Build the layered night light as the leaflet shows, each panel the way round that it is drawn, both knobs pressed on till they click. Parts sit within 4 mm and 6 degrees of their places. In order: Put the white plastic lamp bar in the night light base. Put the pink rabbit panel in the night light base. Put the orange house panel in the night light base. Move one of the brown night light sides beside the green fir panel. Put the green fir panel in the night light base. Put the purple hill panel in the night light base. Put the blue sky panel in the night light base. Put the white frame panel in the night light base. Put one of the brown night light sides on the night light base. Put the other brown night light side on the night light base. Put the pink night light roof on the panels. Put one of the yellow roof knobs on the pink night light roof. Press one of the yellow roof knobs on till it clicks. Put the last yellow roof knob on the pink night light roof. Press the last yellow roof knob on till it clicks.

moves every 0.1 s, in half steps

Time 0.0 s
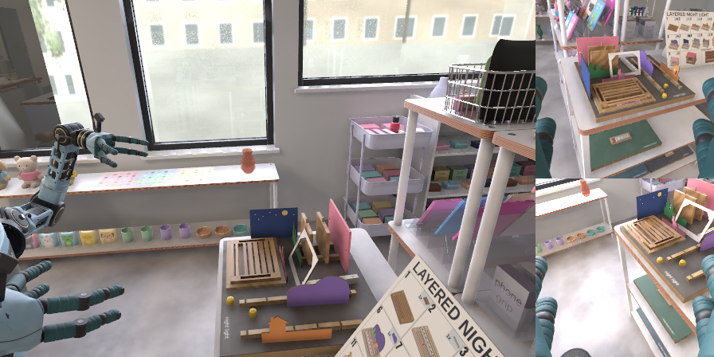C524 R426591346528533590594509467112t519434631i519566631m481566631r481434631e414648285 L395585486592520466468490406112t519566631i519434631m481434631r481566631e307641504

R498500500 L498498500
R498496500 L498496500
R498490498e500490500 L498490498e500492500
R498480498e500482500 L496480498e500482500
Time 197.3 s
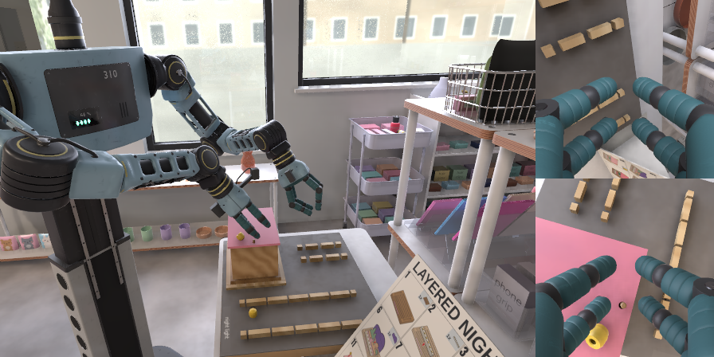C524 R491616431556581516536494407013t519486631i519516631m481519631r481481631e412552365 L527614451551582476583446492011t519513631i519486631m481486631r481514631e455587524

Rt500505500i500496500
Rt500505500i500496500
Rt500505500i500496500
Rt500504500i500496500
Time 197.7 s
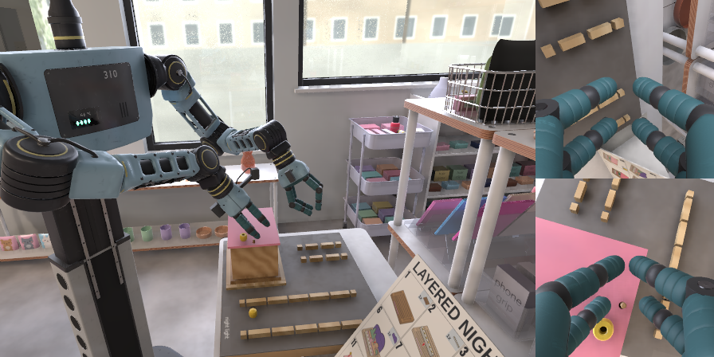C524 R491616431556581516536494407001t519493631i519510631m481520631r481480631e412552365 L527614451551582476583446492011t519513631i519486631m481486631r481514631e455587524

Ri500496500
Ri500495500
Ri500499500m500499500r500501500
Rt500509496i500489495m500488496r500512496
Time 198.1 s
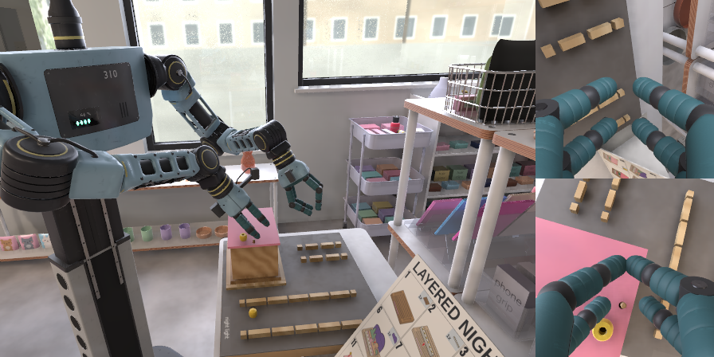C524 R491616431556581516536494407000t519495632i519508632m481519631r481481631e412552365 L527614451551582476583446492011t519513631i519486631m481486631r481514631e455587524

R496502500t500501499i500496499m500495500r500505500
R496506500i500496500m500496501r500504501
R496510500m500499502r500501502
R498510500m500497501r500503501
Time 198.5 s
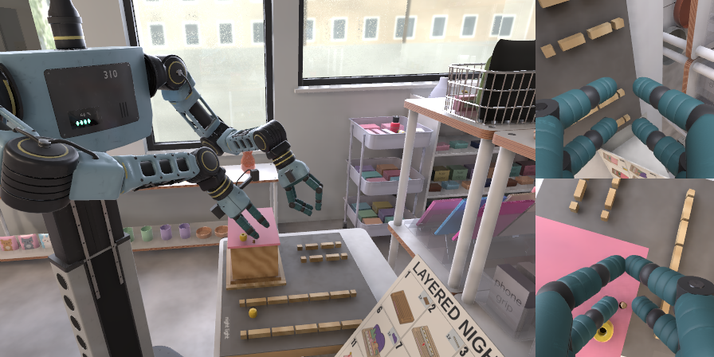C524 R491617431556581516536494407000t519494632i519507632m481513631r481487631e412552365 L527614451551582476583446492011t519513631i519486631m481486631r481514631e455587524

R498510500m500495500r500505500
R500512500m500494500r500506500
R498512500m500494500r500506500
R498512500m500495500r500505500
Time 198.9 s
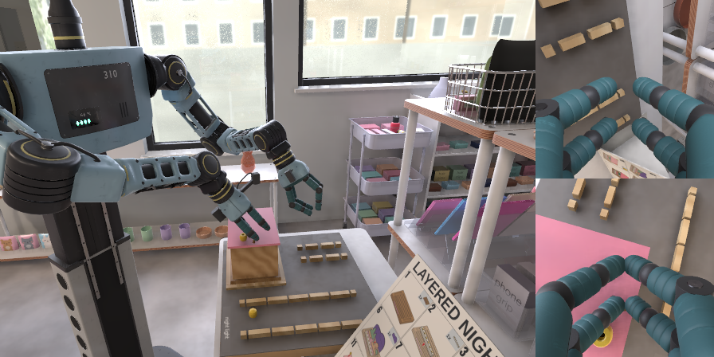C524 R491619431556582516536494407000t519493632i519507632m481508631r481492631e412553366 L527614451551582476583446492011t519513631i519486631m481486631r481514631e455587524

R498510500t500505498i500492497m500496498r500505498
R500510500t500506498m500496497
R500508500i500491496m500496497
Rr500503498
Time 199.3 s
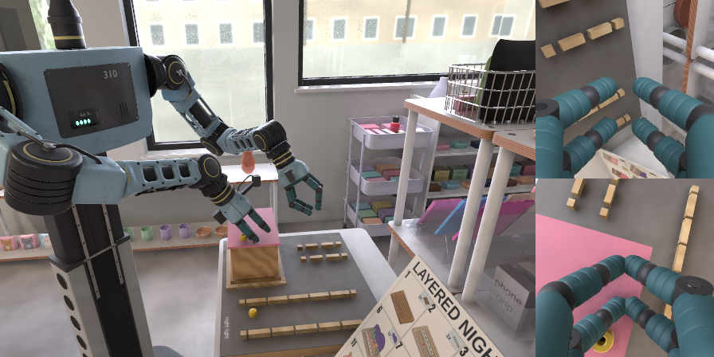C524 R491620431556581516536494407000t519494632i519506632m481506630r481495630e412554366 L527614451551582476583446492011t519513631i519486631m481486631r481514631e455587524

Rt500505498i500492497m500498499r500502499
Rt500504498r500501499
Rm500499499
Ri500493496r500500499
R496502500m500499499
Rt500504498
R496500500m500500499r500500499
R494492499t500503498i500494497
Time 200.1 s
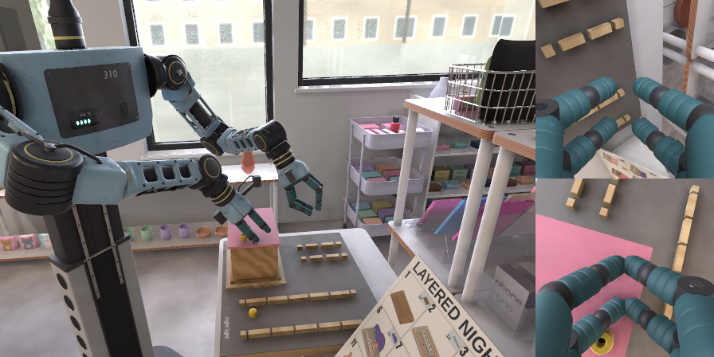C524 R492621431556581516536494407000t519494631i519506631m481506629r481494629e412554366 L527614451551582476583446492011t519513631i519486631m481486631r481514631e455587524

R492482499m500501500r500499500
R492474499
R492470497t500503498i500496497
Rt500498500i500501499m500505501r500495501
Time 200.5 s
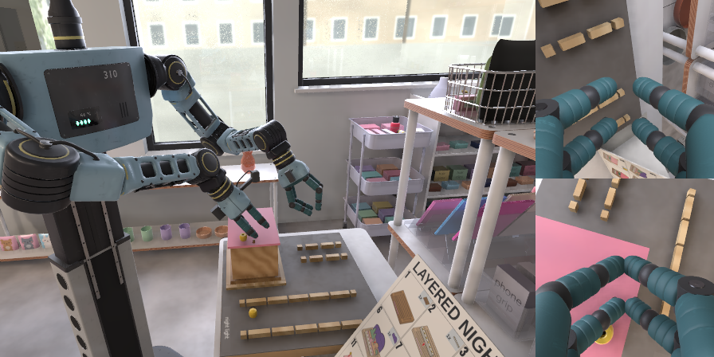C524 R491617431556581516536494407000t519494631i519506631m481507629r481493629e412553365 L527614451551582476583446492011t519513631i519486631m481486631r481514631e455587524

R496488500t500489500i500510500m500512502r500488502
Rt500484501i500516501m500515502r500484502
Rt500487500i500515500m500512501
Ri500509500r500493500
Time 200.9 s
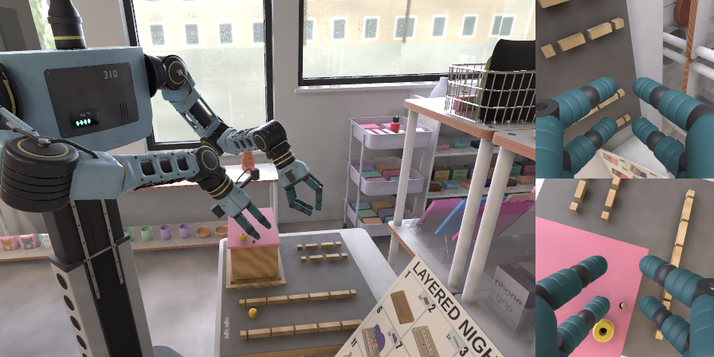C524 R491616431556582516536494407026t519479631i519520631m481521631r481478631e412552365 L527614451551582476583446492011t519513631i519486631m481486631r481514631e455587524

Rt500498500m500502500r500498500
Ri500501500
R496500500t500501500i500499500m500499500r500501500
R496510500
R496520500
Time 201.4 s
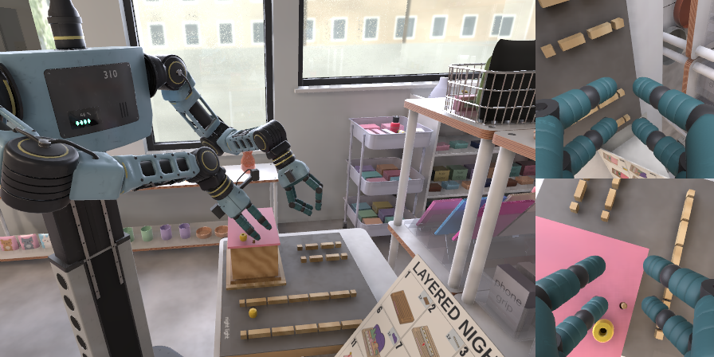C524 R491617431556581516536494407027t519478631i519521631m481522631r481478631e412552365 L527614451551582476583446492011t519513631i519486631m481486631r481514631e455587524

R496526500r500501500
R496526498t500501500i500499500m500499500r500501500
R496518500
hold
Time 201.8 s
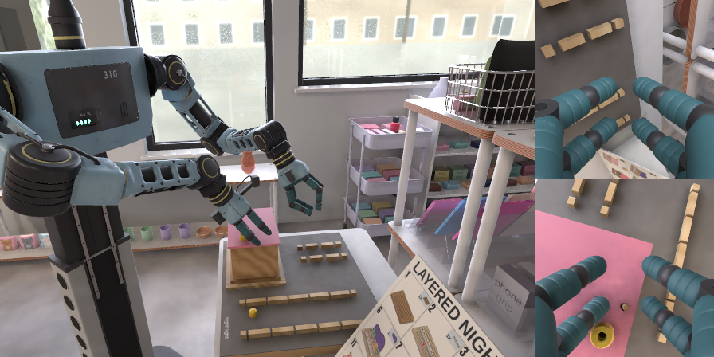C524 R491621431556581516536494407026t519479631i519521631m481521631r481479631e412554366 L527614451551582476583446492011t519513631i519486631m481486631r481514631e455587524

hold
R498504498t500505500i500495500m500495500r500504500
hold
Rt500505500i500495500m500495500r500504500
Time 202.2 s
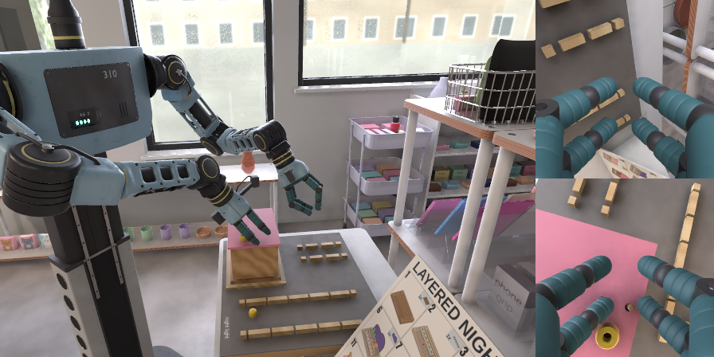C524 R490621431556581517537494407017t519483631i519517631m481517631r481484630e412554366 L527614451551582476583445492011t519513631i519486631m481486631r481514631e455587524

Rt500503499i500495499m500496499r500503500
Rt500510496i500485494m500485494r500513495
Rt500515493i500477489m500477489r500522490
Rt500512495i500481491r500519492
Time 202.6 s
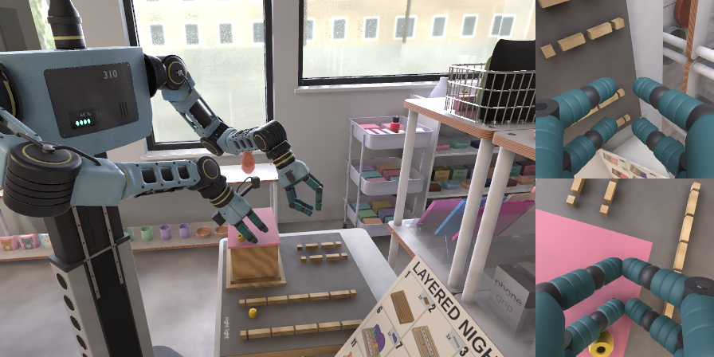C524 R491621431556582516536494407000t519493627i519504627m481505626r481495626e412555366 L528614451551582476584446492011t519513631i519486631m481486631r481514631e455587524

R496496500t500493503i500510504m500508504r500492504
R496498498t500492504m500513506r500488506
R498496498r500490504
R498492498r500494502
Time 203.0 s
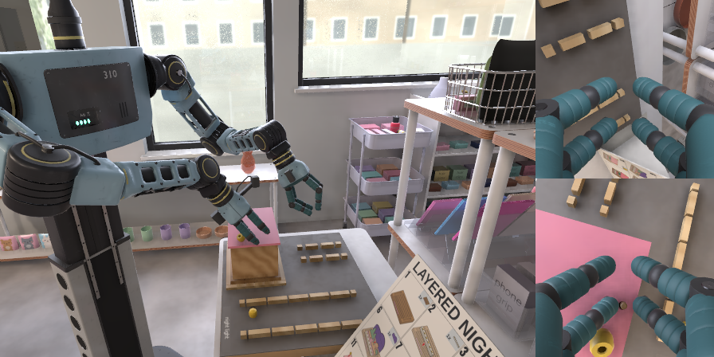C524 R491621430556582516536494407012t519485631i519513631m481515631r481486631e412554366 L527614451551582476583446492011t519513631i519486631m481486631r481514631e455587524

Rm500502500
Rm500499500r500499501
Rr500501500
hold
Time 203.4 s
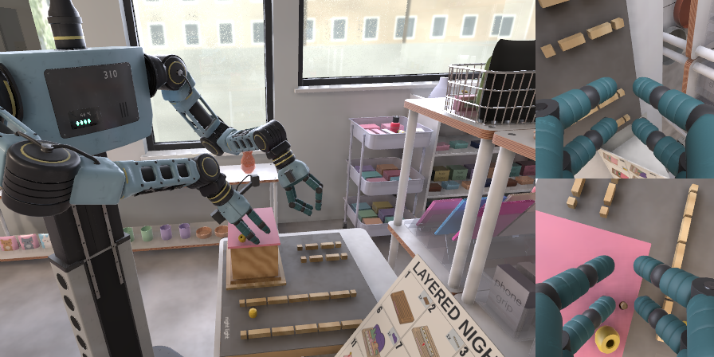C524 R491620430556581516536494407013t519485631i519514631m481515631r481485632e412554366 L527614451551582476583446492011t519513631i519486631m481486631r481514631e455587524

hold
hold
hold
hold
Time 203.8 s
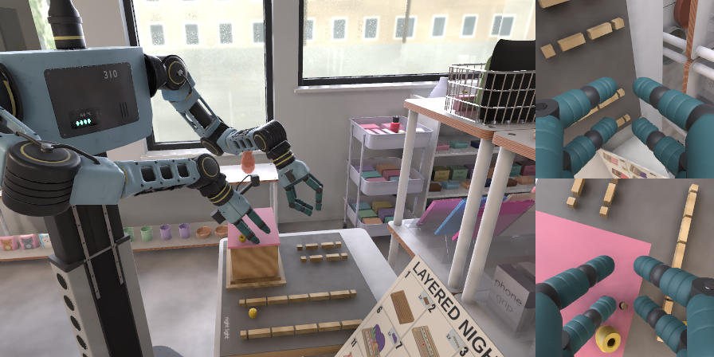C524 R491620430556581516536494407013t519485631i519515631m481515631r481485631e412554366 L528614451551582476583446492011t519513631i519486631m481486631r481514631e455587524

hold
R498486500
R498472500
R498454500
R496440500502500500500t500495500i500506500m500505500r500495500
